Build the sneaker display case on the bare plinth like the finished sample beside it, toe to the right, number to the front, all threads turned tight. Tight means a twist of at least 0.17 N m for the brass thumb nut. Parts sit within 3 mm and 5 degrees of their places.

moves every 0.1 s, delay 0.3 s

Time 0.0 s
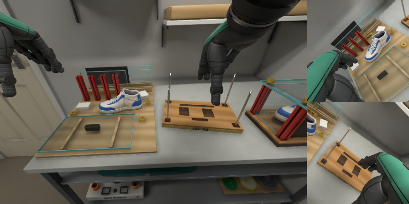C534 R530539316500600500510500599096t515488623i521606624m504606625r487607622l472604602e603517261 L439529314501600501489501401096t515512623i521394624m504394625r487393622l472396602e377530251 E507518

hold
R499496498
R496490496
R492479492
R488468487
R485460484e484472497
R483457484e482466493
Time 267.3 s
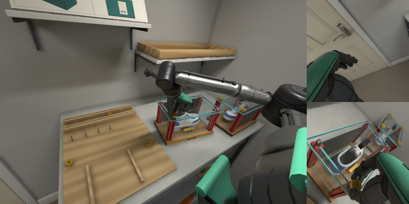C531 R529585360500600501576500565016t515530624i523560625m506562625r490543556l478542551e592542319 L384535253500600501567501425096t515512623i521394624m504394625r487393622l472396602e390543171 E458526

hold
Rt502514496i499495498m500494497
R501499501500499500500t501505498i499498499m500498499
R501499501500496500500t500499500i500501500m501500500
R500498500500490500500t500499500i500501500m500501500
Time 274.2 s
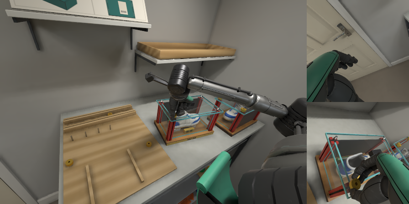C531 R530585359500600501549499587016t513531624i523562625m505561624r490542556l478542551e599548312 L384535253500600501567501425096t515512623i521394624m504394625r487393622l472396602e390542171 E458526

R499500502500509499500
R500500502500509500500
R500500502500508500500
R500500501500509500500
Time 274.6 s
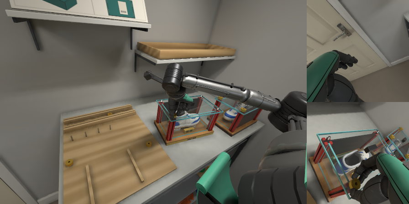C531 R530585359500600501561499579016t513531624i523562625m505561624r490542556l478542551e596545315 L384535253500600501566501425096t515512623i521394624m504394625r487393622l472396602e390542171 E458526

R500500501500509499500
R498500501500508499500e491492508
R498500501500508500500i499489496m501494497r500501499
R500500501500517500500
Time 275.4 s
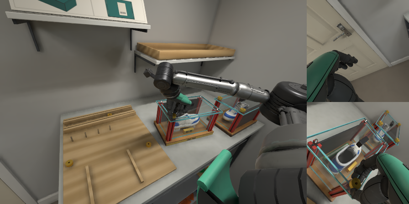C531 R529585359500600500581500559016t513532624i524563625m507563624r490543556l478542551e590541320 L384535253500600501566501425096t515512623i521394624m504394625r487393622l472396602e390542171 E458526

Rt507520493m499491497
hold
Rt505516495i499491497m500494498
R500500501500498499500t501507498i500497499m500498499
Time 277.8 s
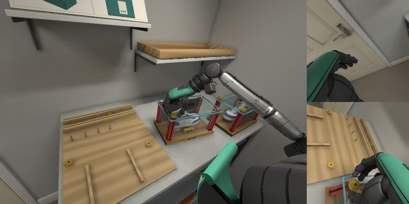C531 R529584359502600500401502513028t515525624i524568625m506568625r490540566l478540559e605563299 L384534253500600501566501425096t515512623i521394624m504394625r487393622l472396602e390542171 E458526

R501500500500442500500
R500500500499442500500
R500500500499442500500
R500501500499442500500
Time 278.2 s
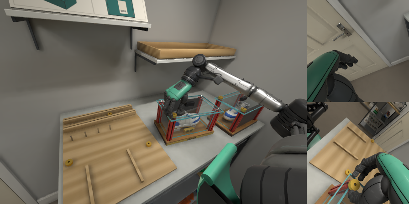C531 R530583359502600500422502438028t515525624i524568625m506568625r490540566l479539560e598549312 L384534253500600501567501425096t515512623i521394624m504394625r487393622l472396602e390542171 E458526

R500502500500442500500e468478518
R500502500500445499500e471471512
R500500500500449499500e475468507
R501500500500461499500e482474503
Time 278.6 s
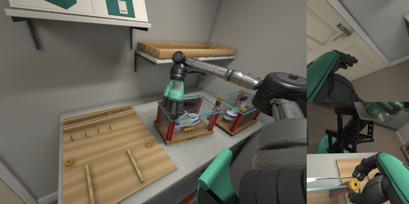C531 R530584359501600500490500400028t515525624i524568625m506568625r490540566l479539560e585536323 L384534253500600501566501425096t515512623i521394624m504394625r487393622l472396602e390542171 E458526

R501500500500479500500
hold
hold
hold
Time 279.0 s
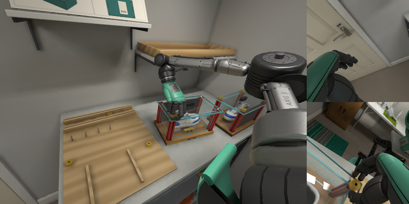C531 R530584359502600500550499414028t515525624i524568625m506568625r490540566l479539560e575526327 L384535253500600501566501425096t515512623i521394624m504394625r487393622l472396602e390542171 E458526

R499500500500501500500t500502500i500497500m500498500
R499500500500501501500t500508500i500492500m500492500
R500500500500501501500t500502500i500498500m501500500
R500500500500502500500t501510498i499495499m500496499r500500499l500500499
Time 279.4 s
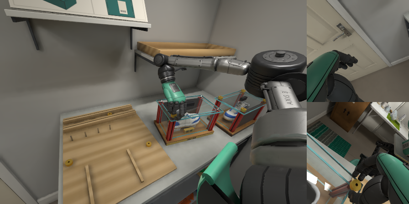C531 R530584359502600500552499414028t515525624i524568625m506568625r490540566l479539560e575525326 L384534253500600501566501425096t515512623i521394624m504394625r487393622l472396602e390542171 E458526

R500500500500506500500t502518494i499492497m500492496r500500497l500500497
R500500500500513500500t503526490i498488496m499488495l501500497e504507500
R500500499500529500500t502516494i499493497m500492497r500500497e512519499
R500500499500546500500t502516495i498492497r500500497l501501497e521530496
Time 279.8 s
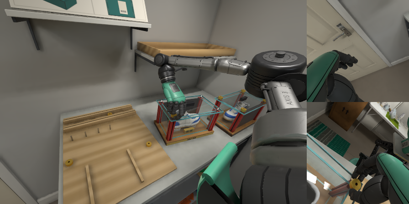C531 R530584359501600500550500413019t515530624i523563625m506565625r490540566l479539559e575525326 L384535253500600501566501425096t515512623i521394624m504394625r487393622l472396602e390542171 E458526

R500500499500556501500t502518494i498491497m500491497
R500499499500556501500t501521493i498489497r500500497
R499499499500543500500t502524491i498488496m499489496r500501497l500500498
R499499499500529500500t501521493i499490497m500491497l500500498
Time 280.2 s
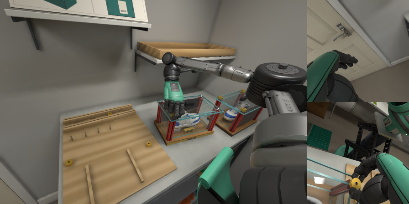C531 R530585359502600500506500400016t516532623i524562625m506563624r490540562l479539555e579532326 L384534253500600501566501425096t515512623i521394624m504394625r487393622l472396602e390542171 E458526

R499499499500521500500t502523492i498490497m500490496r500501497l500500498
R499500499500519501500t502524491i498489496l500501498
R499500499501519500500r500501498
R499500499501521500500
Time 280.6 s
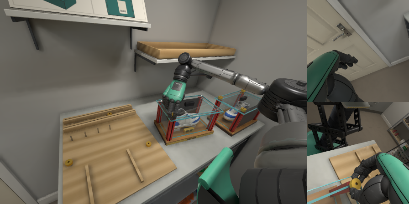C531 R530584359501600499453500412016t515532624i524562625m506562625r490540559l479540553e589539320 L384534253500600501566501425096t515512623i521394624m504394625r487393622l472396602e390542171 E458526

R498500499500533500500
R498500500500547500500t503524491r499502499l500501500
R498500500501556500500
R498500500501558500500
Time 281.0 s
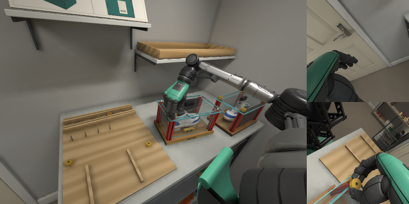C531 R530584359501600500430501429016t515531624i524561625m506562624r490541556l478541551e594544316 L384534253500600501566501425096t515512623i521394624m504394625r487393622l472396602e390542171 E458526

R498500500501558501500e519529463
R498500501501558501500
R498500501501558501500e511516472
R498500501500558500500
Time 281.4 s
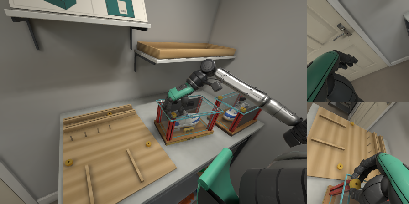C531 R529585359501600499400501497016t515531624i524561625m506562624r490543556l478542551e604555304 L384534253500600501566501425096t515512623i521394624m504394625r487393622l472396602e390542171 E458526

R498500501500558500500e503500493
R498500501501558500500
R499500502501558500500
R499500502501558499500e488480532
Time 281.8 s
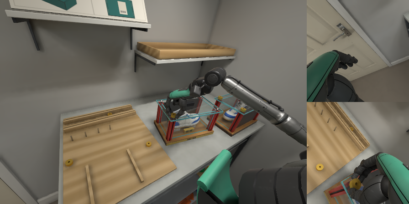C531 R529585359500600499428501569016t515531624i524561624m506562624r490543556l478542551e609561293 L384535253500600501566501425096t515512623i521394624m504394625r487393622l472396602e390542171 E458526

R499500502500558499500
R499500502500558499500
R500500501500558499500
R499500501500555498500
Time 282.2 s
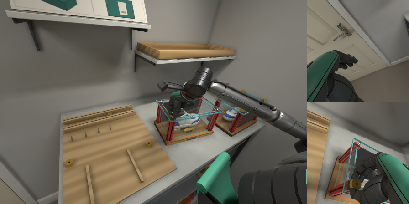C531 R529585359499600500499500600016t514531624i524561624m506562624r490543556l478542551e607557298 L384535253500600501566501425096t515512623i521394624m504394625r487393622l472396602e390542171 E458526

R498500500500539498500
R499500500500521499500e483487516
R501499500500511499500t506524491i498490497m500488495e492493507 Le499501501
R502499500500509499500
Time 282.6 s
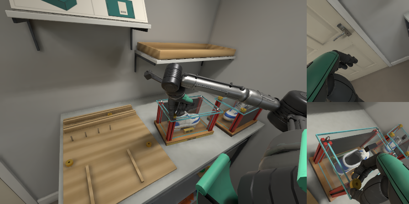C531 R529585359499600500568500573016t513532624i524561624m506563625r490543556l478542551e596545315 L384535253500600501567501425096t515512623i521394624m504394625r487393622l472396602e390542171 E458526

R501500501500508499500t505520493i498491497m500490496e494484503 Le498502501
R500499501499508500500t503517494i498492497m499492496
R501499501499508500500
R501500500500508499500t504520493i498491497m500490496e493488503
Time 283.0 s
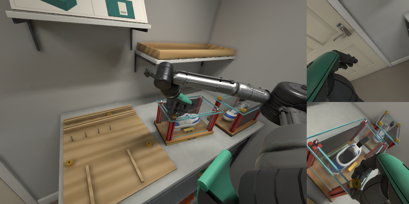C531 R529585359500600501580500561016t515532624i524562625m506563625r490543556l478542551e591541319 L384535253500600501567501425096t515512623i521394624m504394625r487393622l472396602e390543171 E458526

R500500500500508499500t503518494m500492497
R500499500500508500500t503520493i499491497m500491497
R501499500500508500500t502516495i499493498m500493497e495490502
R501499500500508500500
